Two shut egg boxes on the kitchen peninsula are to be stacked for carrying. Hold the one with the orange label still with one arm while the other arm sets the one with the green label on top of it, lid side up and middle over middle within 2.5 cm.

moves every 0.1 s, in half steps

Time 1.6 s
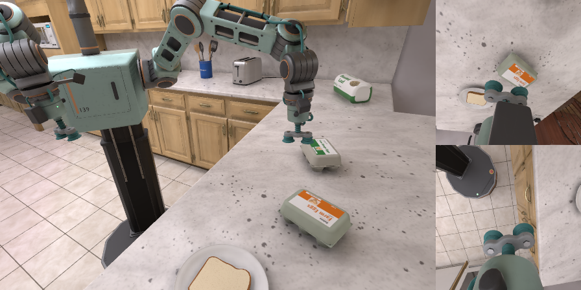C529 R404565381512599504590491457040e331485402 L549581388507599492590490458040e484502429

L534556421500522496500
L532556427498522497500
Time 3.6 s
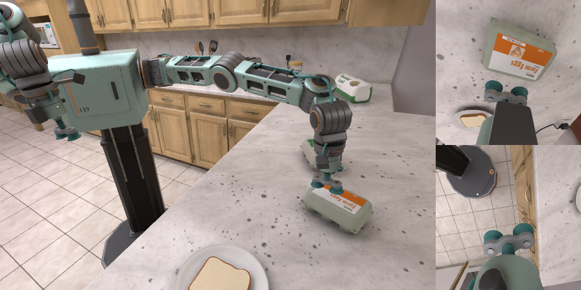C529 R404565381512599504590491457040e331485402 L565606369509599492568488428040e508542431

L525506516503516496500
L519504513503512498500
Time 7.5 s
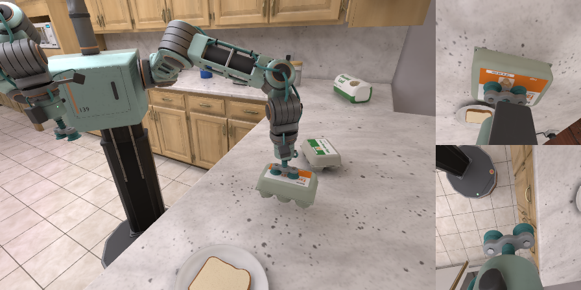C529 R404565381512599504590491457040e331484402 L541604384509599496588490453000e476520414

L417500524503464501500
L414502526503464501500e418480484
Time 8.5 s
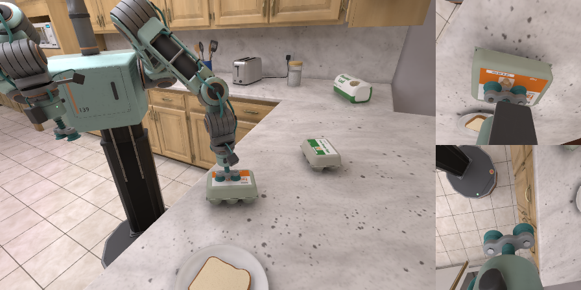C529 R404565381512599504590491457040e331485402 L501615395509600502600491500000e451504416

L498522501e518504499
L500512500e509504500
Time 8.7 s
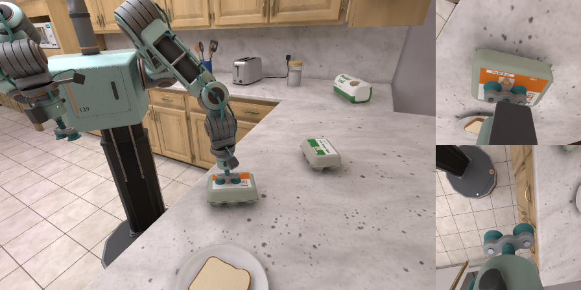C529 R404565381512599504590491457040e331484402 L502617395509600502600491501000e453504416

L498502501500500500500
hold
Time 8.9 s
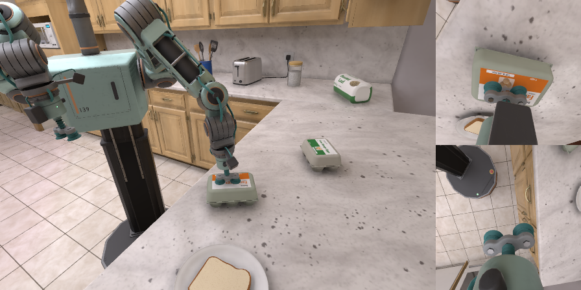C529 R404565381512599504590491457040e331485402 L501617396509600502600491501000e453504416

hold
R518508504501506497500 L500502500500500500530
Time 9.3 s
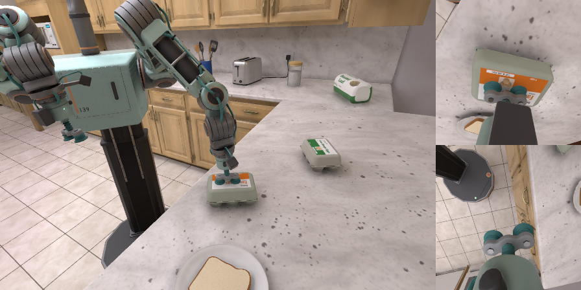C529 R408568382515599503587488452040e333486400 L501617396509600502600491501040e453504416

R559530515504522486500 L500502500
R569536516506526485500 L502496499
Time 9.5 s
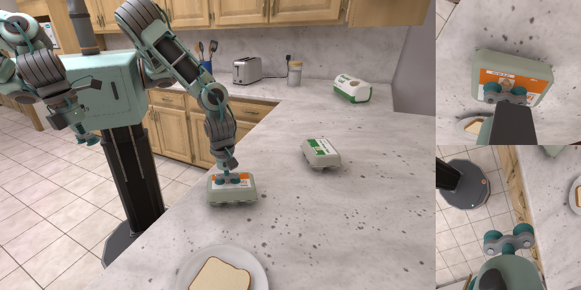C529 R413570383519598503583486446040e335489398 L501617396509600502600491501040e453504416

R573538516506530483500 L500488500e509484511
R574540518507532480500 L501478502e515474519
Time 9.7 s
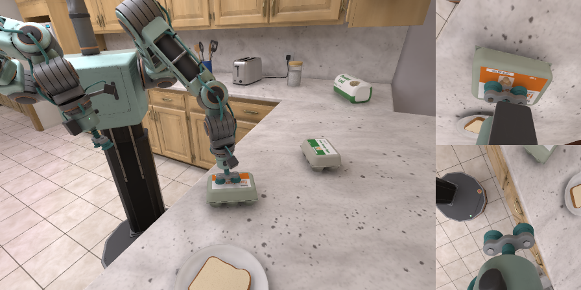C529 R424576385527596503573482435040e339494395 L501615395509600502600491501040e453503417

R573540519509532479500 L505470504501504502500
R570540518509532479500 L524464514501512502500
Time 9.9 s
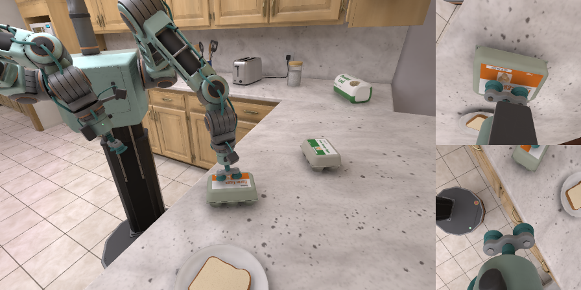C529 R431580387534594503564479426040e343499392 L502612396508600502600492498040e455500419

R569540516511532478500 L549460525501518502500
R571538515513532479500 L571462536502524503500
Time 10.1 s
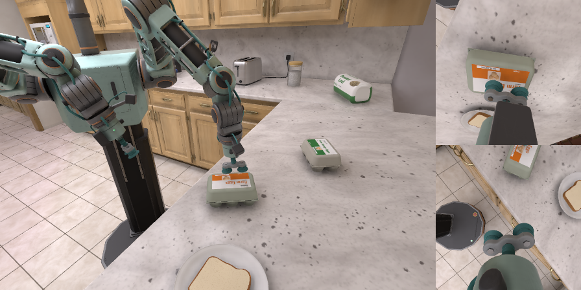C529 R437583389540592503556478420040e347504389 L507608398508600502599492493040e457497421

R571540515513530479500 L588468542502530503500
R569542516513530479500 L595476547502534503500
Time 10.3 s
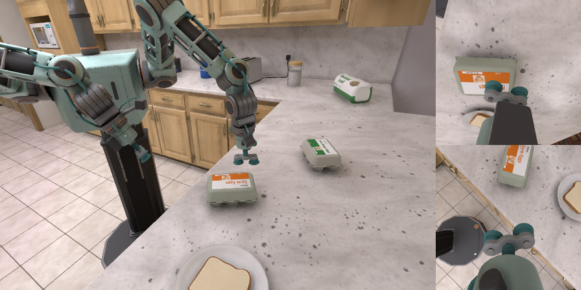C529 R446589391548587502541479411040e350510387 L519604404507600501597494478040e463496423

R568542515516530480500 L599480550502538503500e562508516
R568544515516528480500 L596482549502538503500
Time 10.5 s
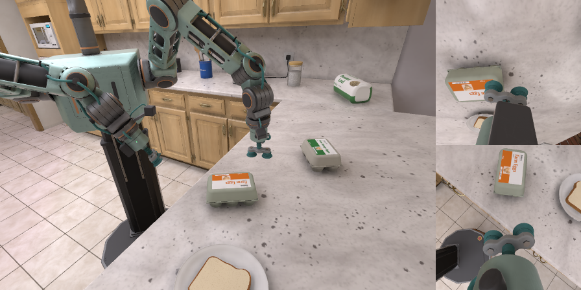C529 R454594392555584502530483406040e354517385 L530602410505600501593496464040e471497425

R567546513516528480500 L594486548503538501500
R570548514518528479500 L594490548501538502500
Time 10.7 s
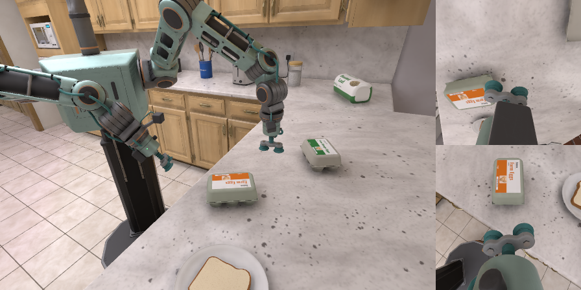C529 R459597393559581502522486403040e359524384 L537601413505600501589496455040e478498428

R570550514518526479500 L595490547501538502500
R561550511517522481500 L596492549502538503500
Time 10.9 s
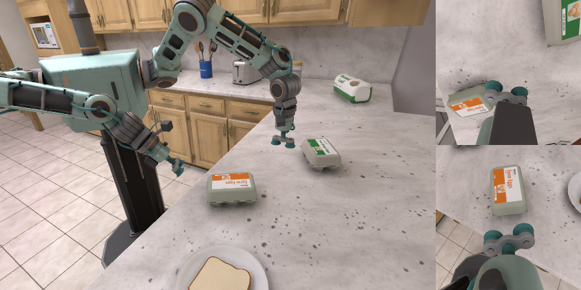C529 R467603395565576501511492401040e363532384 L548600418504600501581497442040e486500431

R550546507514518485500 L595494547502538503500e576534533
R536538503510512490500 L596496549499538503500e576540537
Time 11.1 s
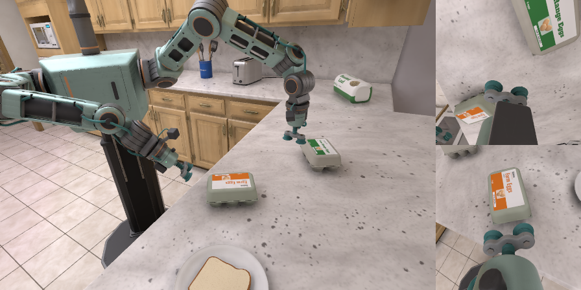C529 R474609396570571501503498400040e366539385 L561599425502600501570499428040e494504435

R523528501507508492500 L596498549499538503500
R510516501 L595502550499536503500
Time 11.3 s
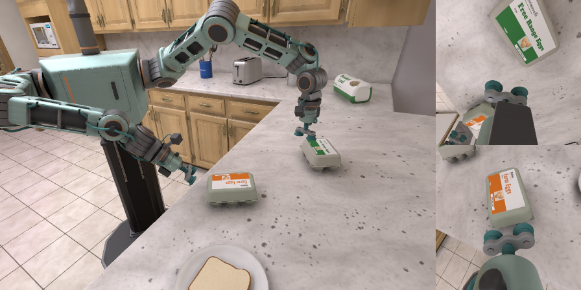C529 R476612396572570501501500400040e368544385 L572599430501600501559500419040e503509440

L594506548500532500500
L581508542500526500500
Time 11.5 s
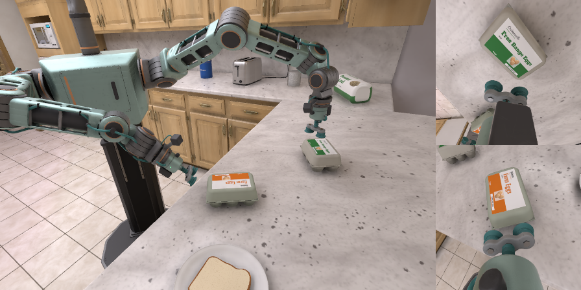C529 R476612396572570500501500400040e368544385 L582600435500600501549500413040e512514448

L564512533498522501500
L545516523498516501500
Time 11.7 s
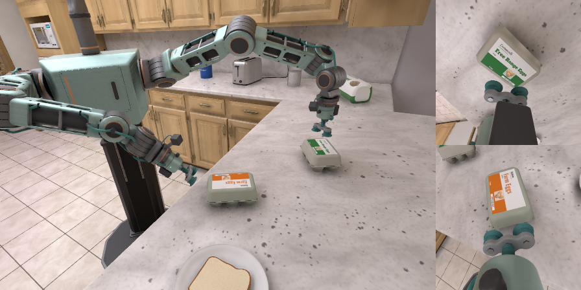C529 R476612396572570500501500400040e368544385 L588601439499600500542500409040e518520455

L526516513499510498500
L512510505
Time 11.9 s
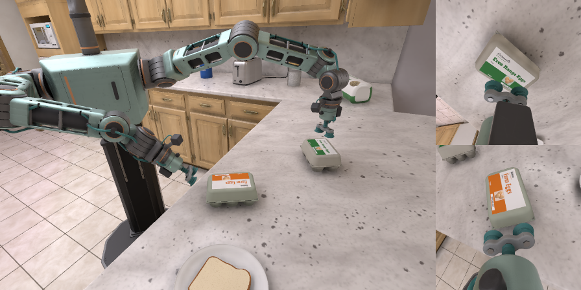C529 R476612396572570500501500400040e368544385 L591603440500600500539500408040e521523458

hold
hold
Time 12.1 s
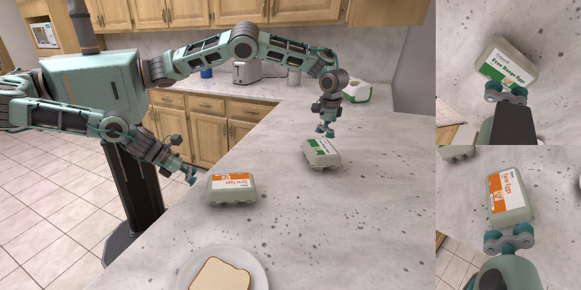C529 R476612396572570500501500400040e368544385 L591603440500600500539500408040e521524458

L498498501
R503500501 L498502501500500500460
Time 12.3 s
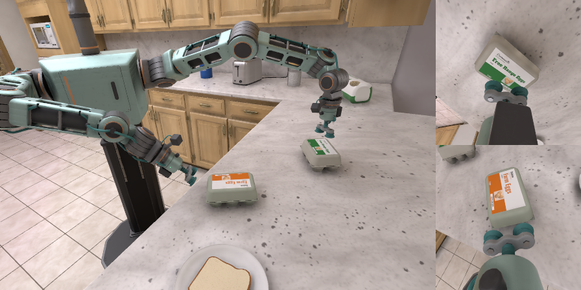C529 R476612396572570500501500400040e368544385 L591603440500600500539500408040e521524458

R510508497501500497500 L498512501
R517516493500500496500 L498526501
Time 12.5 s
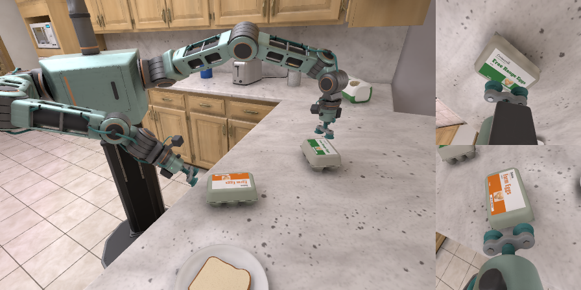C529 R477613396572569501501500400040e368545385 L590604440500600500539500408040e521524457

R525524491500500491500 L498538501500502500500
R530528492500500491500 L498542501
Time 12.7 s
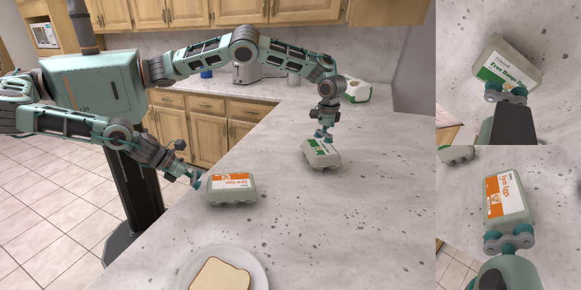C529 R480616394575566501501500400040e370549386 L590609440500600500538500408000e522526457

R528524496501500493500 L498540501500502500500
R522518499 L498532501
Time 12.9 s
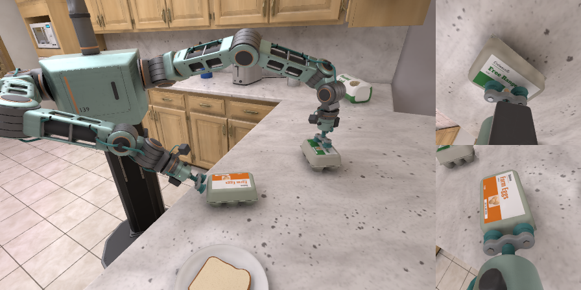C529 R483619394576565501501500400040e372552387 L590614440500600500538500407000e522529456

R516514500 L498522501
R512512500499500498500 L498516501
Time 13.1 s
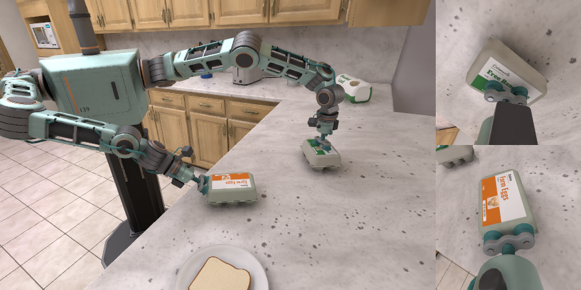C529 R485620394576565501501500400040e374554388 L590616440500600500538500407000e523531456

R507506501 L500508500
hold
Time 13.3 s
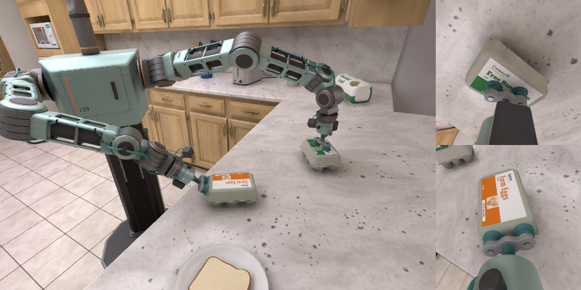C529 R485621394577564501501500400040e374555389 L590616440500600500538500407000e523532456

hold
hold
hold
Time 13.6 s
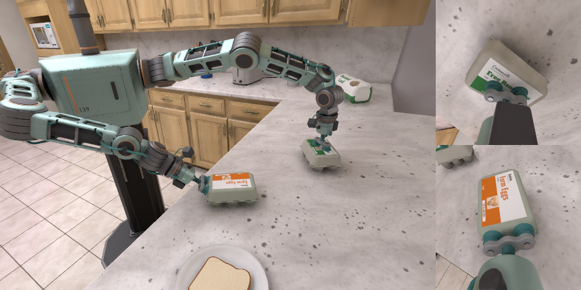C529 R485621394577564501501500400040e374555389 L590616440500600500538500407000e523532456

L499486498
L499470498
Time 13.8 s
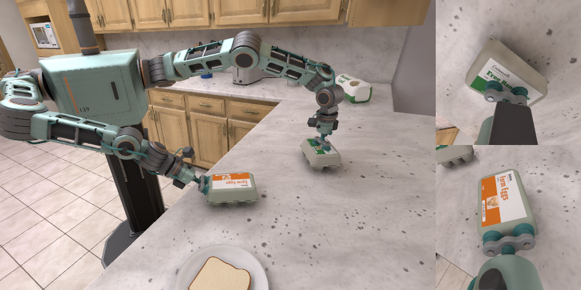C529 R485621394577564501501500400040e374555389 L590615440500600500538500407000e523531456

L494456497
L489450497
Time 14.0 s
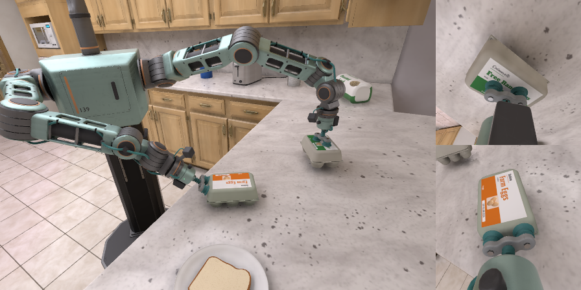C529 R485621394577564501501500400040e374555389 L589610440500600500538500407000e521527456

L491456496
L493470495e492486493
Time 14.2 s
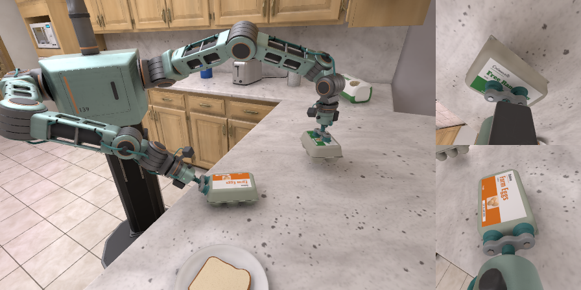C529 R485621394577564500501500400040e374555389 L588606439500600500538500407000e520524455

L496484497
hold
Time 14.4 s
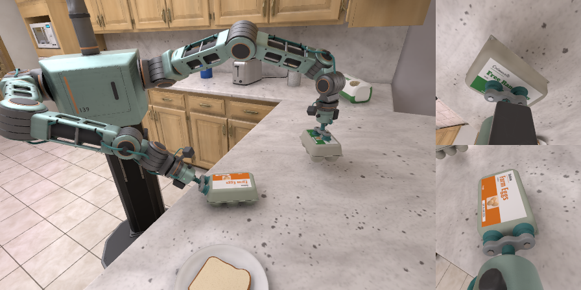C529 R485621394577564501501500400040e374555389 L588605439500600500538500407000e520523454

hold
hold
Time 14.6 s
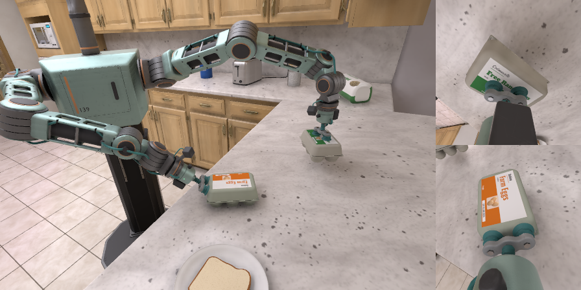C529 R485621394577564501501500400040e374555389 L588605439500600500538500407000e520523454

L485486494500508500500
L471474484500516500500
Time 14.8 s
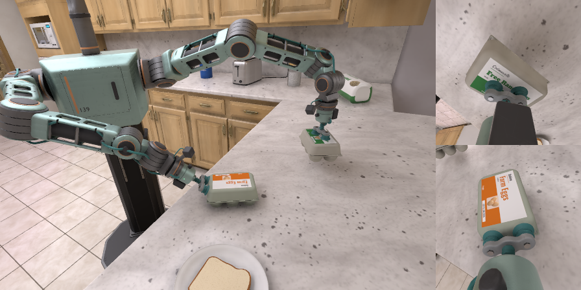C529 R486621394577564500501500400040e374555389 L586603438500600500534500406000e519522453

L454464475500524500500
L442462471500532500500
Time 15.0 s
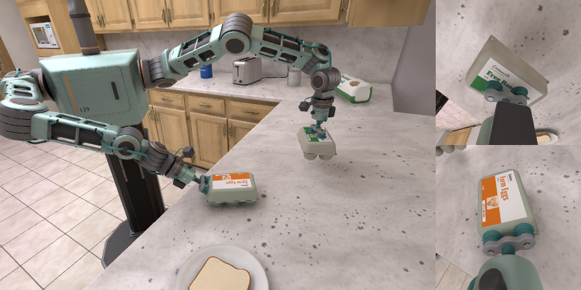C529 R485621394577564501501500400040e374555389 L581600435500600500524499403000e514518449

L436466467500534500500
L433472467501536502500
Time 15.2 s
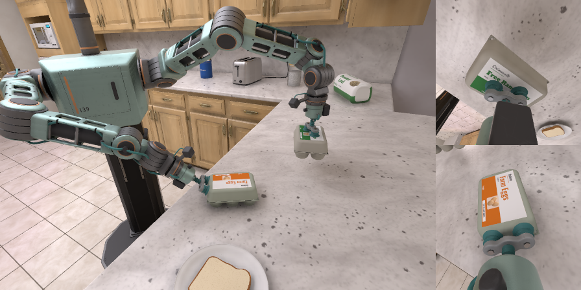C529 R485621394577564501501500400040e374555389 L573596432501600499511499401000e508514443

L436476467503538501500
L438478468503538501500
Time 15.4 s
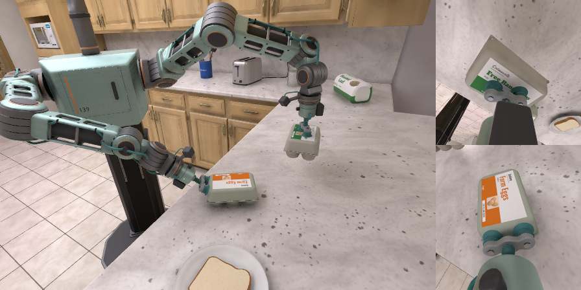C529 R485621394577564501501500400040e374555389 L567594428501600500496500400000e502511437

L438480468500538500500
L437482469500538500500
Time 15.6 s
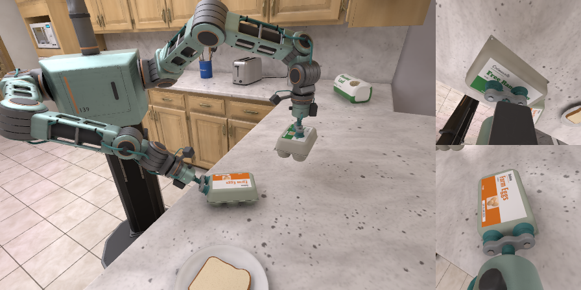C529 R485621394577564501501500400040e374555389 L560592425501600500482500402000e495509432

L437484469501538502500e442496459
L438486468501538502500
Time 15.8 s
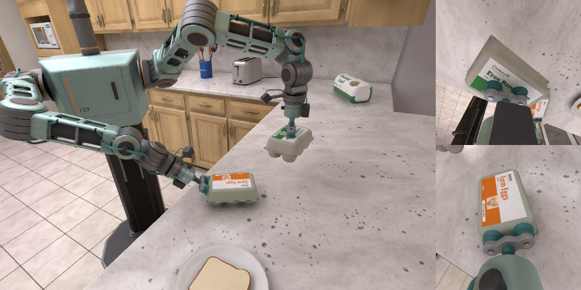C529 R485621394577564500501500400040e374555389 L553591421500600500468500405000e489508427

L441488469500536500500
L441488469500536500500
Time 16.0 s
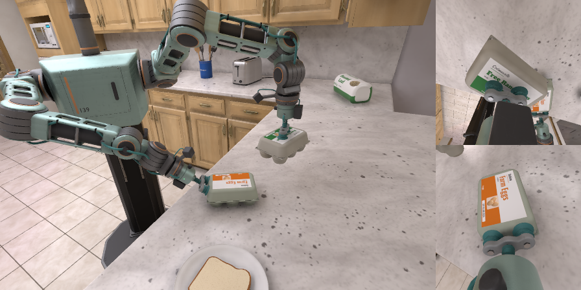C529 R485621394577564501501500400040e374555389 L546590418501600500455500411000e482508424

L438488468501538502500
L437490469501538502500
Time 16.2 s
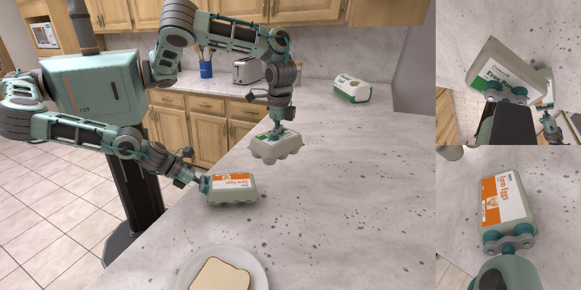C529 R485621394577564500501500400040e374555389 L541589415500600500445500416000e476507421

L436492467500538500500
L435494466500538500500
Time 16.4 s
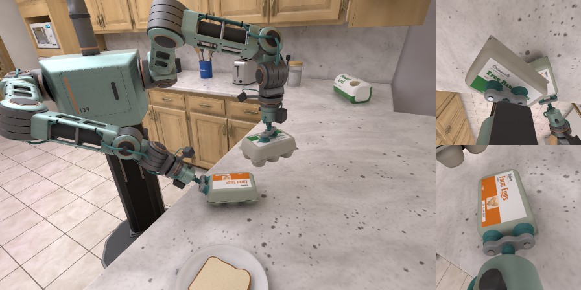C529 R485621394577564501501500400040e374555389 L532589411500600500431500427000e469507418

L432496465500536500500e439492486
L430498466500536500500e440488490
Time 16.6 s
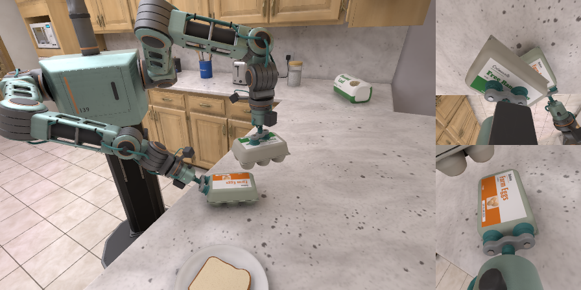C529 R485621394577564501501500400040e374555389 L525589407500600500422500438000e462507416

R500500500 L428500462500538500500
L425506460500536500500
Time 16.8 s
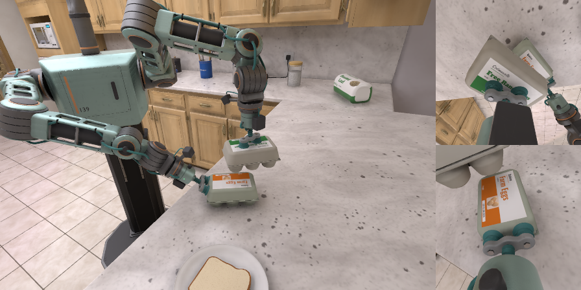C529 R485621394577564500501500400040e374555389 L519589404500600500415500447000e455506415

L428514462500526500500
L436522467501514502500e450506493
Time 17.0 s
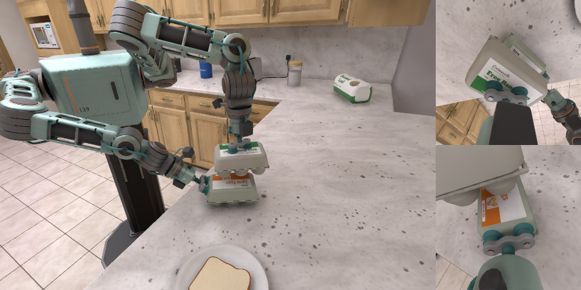C529 R485621394577564501501500400040e374555389 L509592398501600500410501457000e448507413

L455528477e472500500
L475530489e487504498
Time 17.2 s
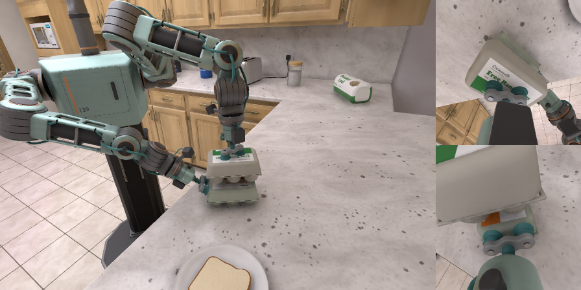C529 R485621394577564501501500400040e374555389 L505595396500600500409500458000e444508413

L491526496e497510495
R503502501 L497520499e502510495
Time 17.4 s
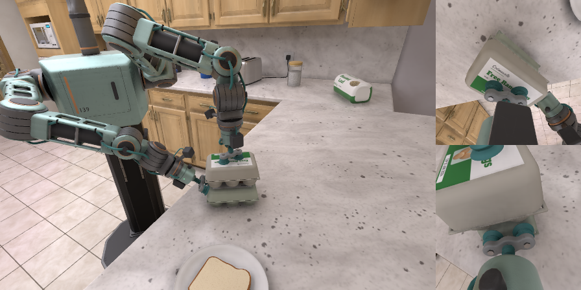C529 R485621394577564501501500400040e374555389 L504598396500600500409500458000e444509412

L500510500e503506496
Le502502499
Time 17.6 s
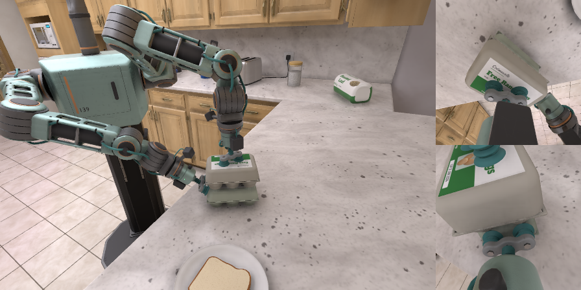C529 R486621394577564500501500400040e375555389 L504599396500600500409500458000e444510412

hold
hold
L500500500500502500530
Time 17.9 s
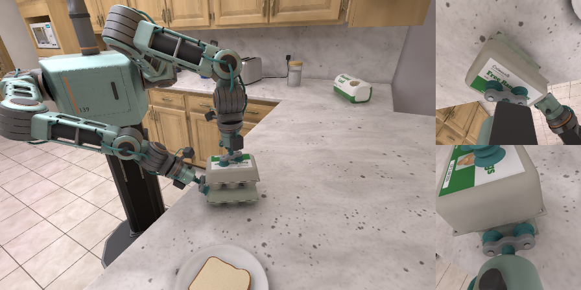C529 R486621394577564501501500400040e375555389 L504599396500600500409500458000e444510412

hold
L500500500500500500500
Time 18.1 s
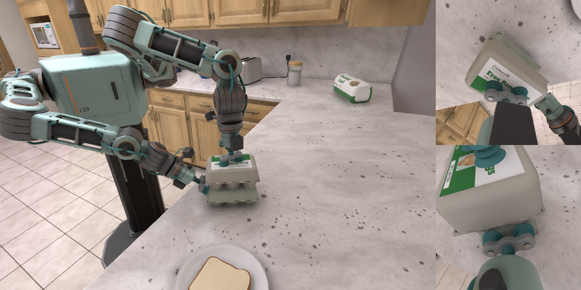C529 R486621394577564500501500400040e375555389 L504599396500600500409500459000e444510412

hold
hold
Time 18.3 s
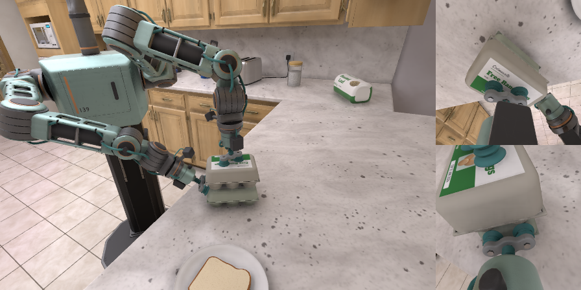C529 R486621394577564501501500400040e375555389 L504599396500600500409500458040e444510412

hold
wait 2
Le502492503
